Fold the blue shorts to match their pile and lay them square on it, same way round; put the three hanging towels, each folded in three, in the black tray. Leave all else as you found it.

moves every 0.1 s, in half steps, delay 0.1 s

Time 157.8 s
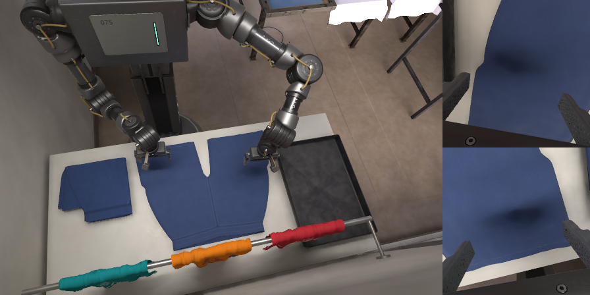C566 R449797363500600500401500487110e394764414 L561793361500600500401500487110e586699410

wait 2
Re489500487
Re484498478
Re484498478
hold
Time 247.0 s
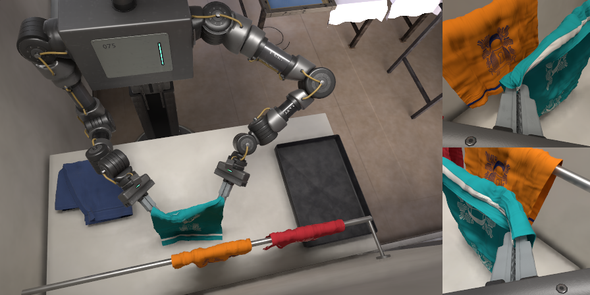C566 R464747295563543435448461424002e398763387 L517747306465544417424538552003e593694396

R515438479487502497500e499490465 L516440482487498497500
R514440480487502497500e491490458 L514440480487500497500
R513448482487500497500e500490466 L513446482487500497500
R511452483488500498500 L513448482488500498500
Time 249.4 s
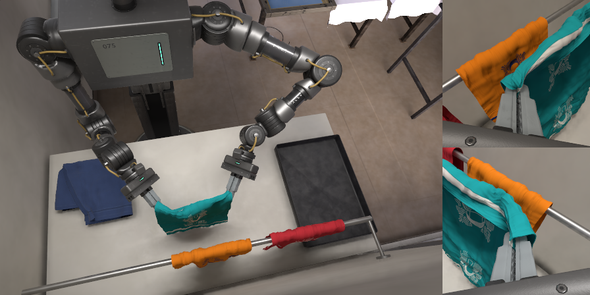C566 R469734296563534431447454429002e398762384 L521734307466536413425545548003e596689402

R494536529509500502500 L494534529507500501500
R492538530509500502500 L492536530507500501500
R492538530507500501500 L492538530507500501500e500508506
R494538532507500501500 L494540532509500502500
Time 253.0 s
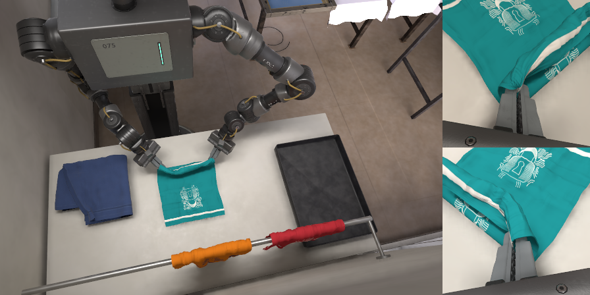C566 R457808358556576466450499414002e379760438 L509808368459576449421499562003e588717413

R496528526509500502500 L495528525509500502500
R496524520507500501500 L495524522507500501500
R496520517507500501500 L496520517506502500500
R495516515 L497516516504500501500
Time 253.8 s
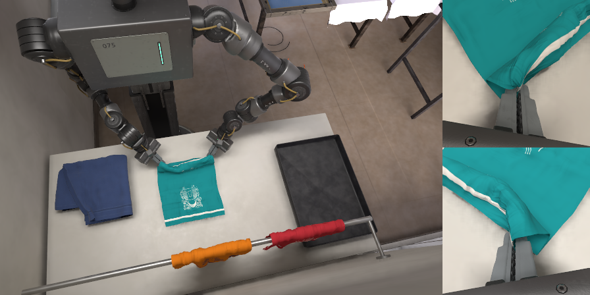C566 R455817366555579473450505414002e378759440 L507817376457579456422492562003e586721413

hold
hold
B493500500
B478500500
B463500498
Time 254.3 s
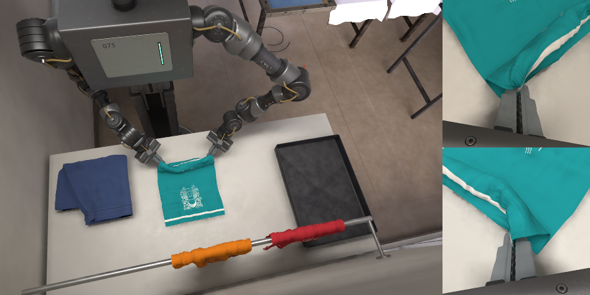C566 R455817366555579473450505414002e378759441 L508817377457579456422492562003e586721414

B455500496
B457500496
B465501496
B482500497
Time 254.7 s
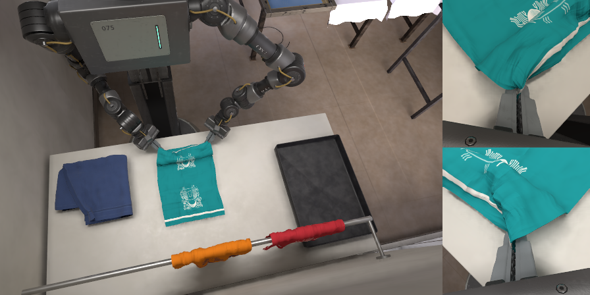C566 R451816385555579473450505414002e374759458 L504816395457579456422492562003e583721431

hold
hold
hold
hold
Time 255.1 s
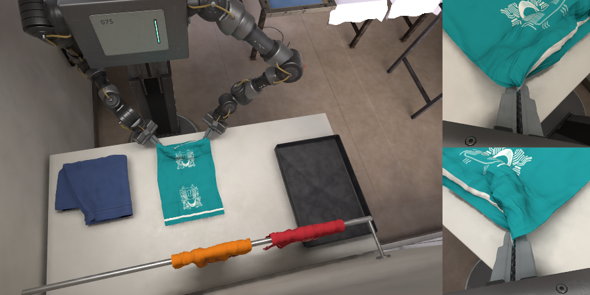C566 R450817387554579473449505414002e374759463 L503817397457579457422492562003e581721434

hold
hold
hold
hold
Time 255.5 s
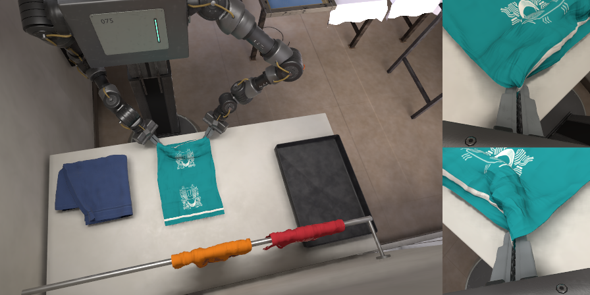C566 R450817388555579473449505414002e374759463 L503816399457579456422492562003e582721435

hold
hold
hold
hold
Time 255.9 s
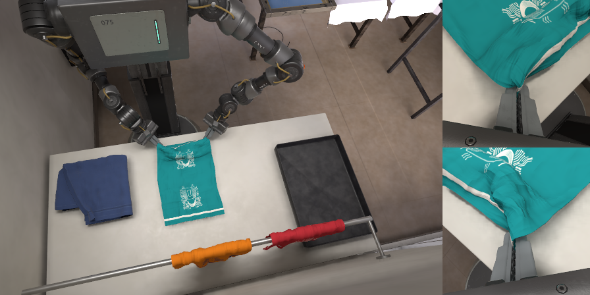C566 R450817388555579473449505414002e374759463 L503817398457579456422492562003e582721435

hold
R499502504502500501500 L499502504502500501500
R498502512504500501500 L498502512504500501500
R497502519506500500500 L497504519506500500500
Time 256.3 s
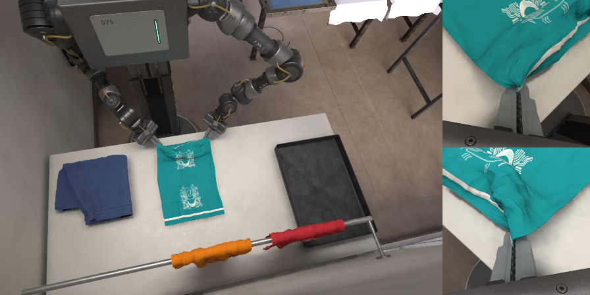C566 R450817388554580473449505414002e374759463 L503817398457579457422492562003e582721435

R496504520506500500500 L496504520506500500500
R496506520507500501500 L495506522507500501500
R495506522509500502500 L495506522509500502500
R496504520 L496506520
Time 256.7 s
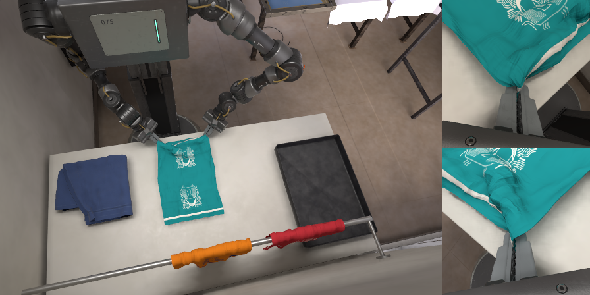C566 R450818392554581476449509414002e373759465 L502818403457581460422489562003e582721435

R496504520506498502500 L496504520504500501500
R497504516 L499504517504500501500
R497502510504500501510 L498502512504500501507
R498502506503500500508 L499500507
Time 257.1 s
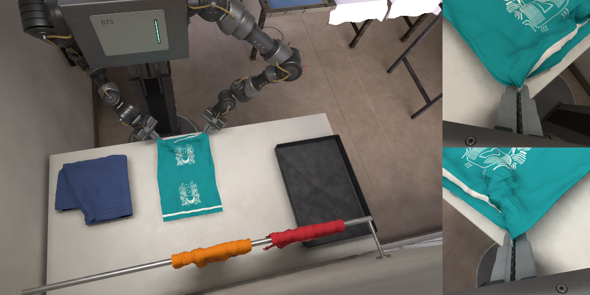C566 R449819396553582480450512414002e373758466 L501819407456582463422485561003e582722436

R497500503501500498518 L500498503500500500515
R496498502 L503498503500500500500
R493496502500500500516 L503496503500500500510
R492496501 L504496501
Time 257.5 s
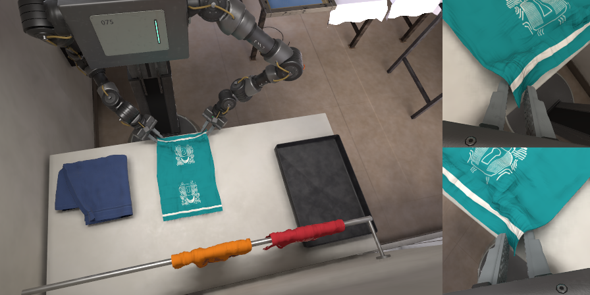C566 R448819397553582481450513415020e372758467 L501819408456582464422485561020e582721437

R493496499 L506496502
R488494498 L512494502
R484490497 L516490503
R477488496498500499500 L523488504497500500500
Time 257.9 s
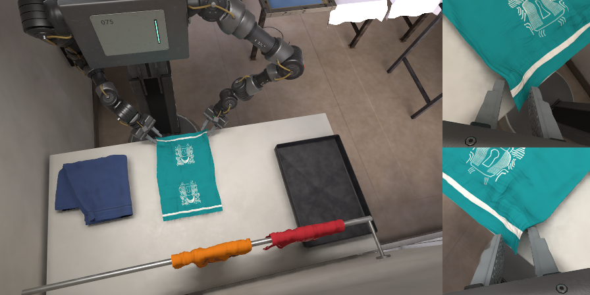C566 R446818397553583481450513415030e371758467 L503818408456582464422485561030e583720438

R471488494496500499504 L529488506497500500504
R470486493 L532486506497500500500
R472486492497500500505 L529486503497500500505
R478486492 L524486502
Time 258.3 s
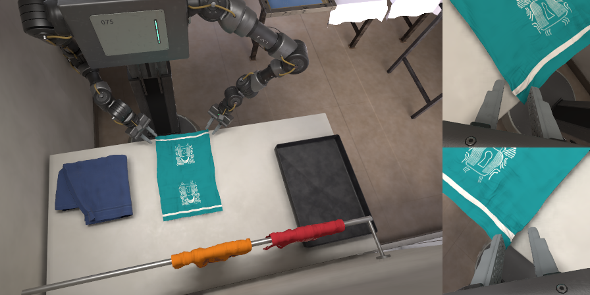C566 R441815396553582479450511414034e366757467 L509815409456581463422486561034e586715441

R484488494497500500500 L516488500497500497500e509484502
R492488494497498500500 L508488499495502496500
R498490493496494502500 L501488498497506495500
R502490491493490505500 L500490497496510492500
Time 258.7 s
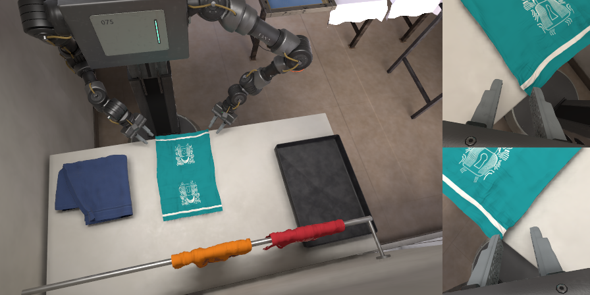C566 R437812395553582478450510414035e363757467 L512812409456581461422488562035e588712443

R505490491491486508500 L498490493495512488500
R505490491490482512500 L499490489493516486500
R506488490488480514503 L500490487493520484503
R506488487487478512500 L499490486493522481500
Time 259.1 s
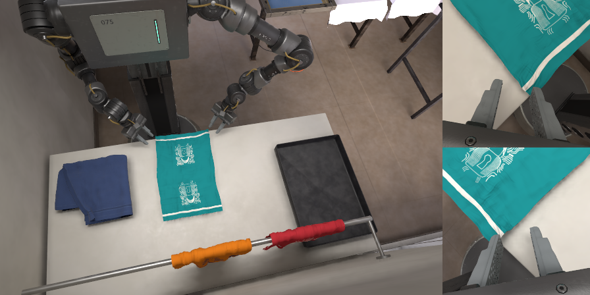C566 R438810393551583478458501409035e363758464 L512810408460583462428497569035e589711442

R506490487486474514500 L497488485493524481500
R506490487486474517500 L497490485493526481500
R509490484486474517500 L499490483492526478500
R510492485486474517500 L500492482492526478500
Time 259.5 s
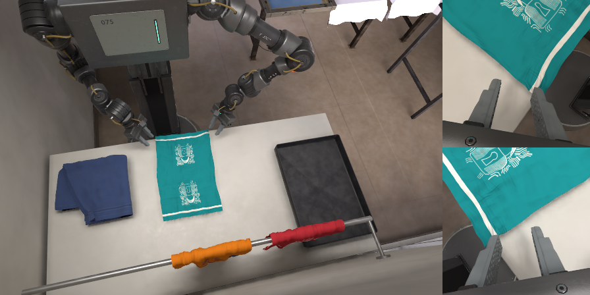C566 R439808390545586478476488404038e362760458 L512808405465586464441510580038e588710439

R510492485489474517500 L498492480494524479500
R509492484490476518500 L498492480494522479500
R510494482490478518500 L497492479497522479500
R509496484491482516500 L498494480498518480500
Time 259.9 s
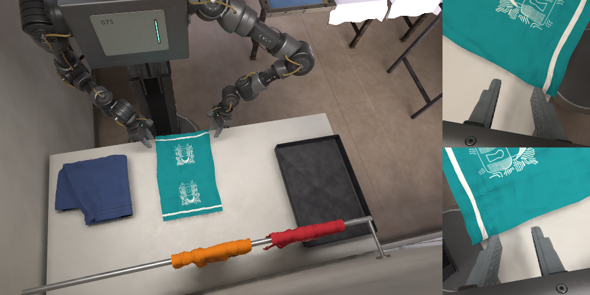C566 R442806387539590478496478403038e359763446 L512806401472589465459522588038e587710433

R509496484493486515503 L498496477499514483500e488498456
R510496485497488513500 L498498480502510486500
R512498486498492512500 L497500482503508487500
R514500486501496511500 L496502483506504490500
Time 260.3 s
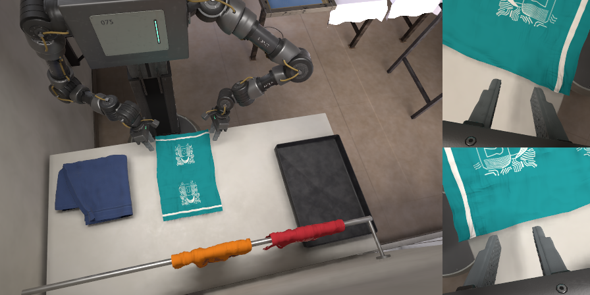C566 R443805383531592477510473404041e357764429 L511805397480592467472527592038e585709425

R512502479502498513500 L496502481509500489500
R517506480505500512500 L494504474509500489500
R517508477506500515500 L492508469510500488500
R519508477507500516500 L492510469513500488500
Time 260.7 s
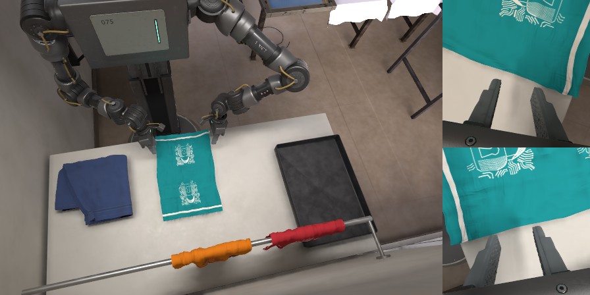C566 R446806379523595479514476404041e365766425 L511806392487595472476524594038e580708412

R519508477508500515500 L492510469513502488500
R519510477508498515500 L491510471513502488500
R518510479507498514500 L489510473513502488500
R517510480505498512500 L489510475513500490500
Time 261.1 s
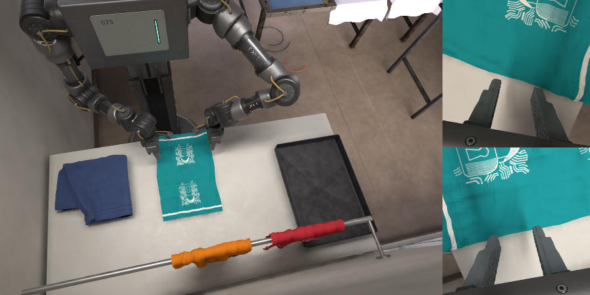C566 R451808374512598485517483403041e377766420 L509808386495598481479518596038e569707395

R514510483505498512500 L492508478509500492500
R514506486505500510500 L493506484508500494500
R511504491502500507500 L496504489507500495500
L497502495
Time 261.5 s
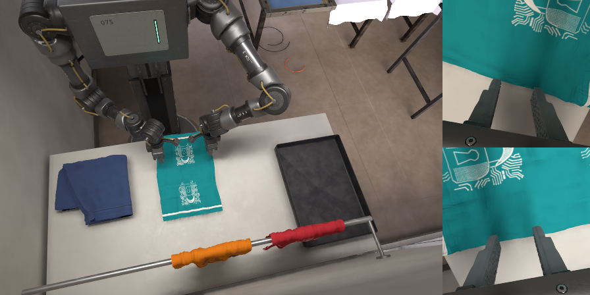C566 R454810371504599489519489403041e385765415 L507810381501599488480512597038e560707387

R500500500
hold
hold
R500508500503500500500 L500508500501502498500e494500495
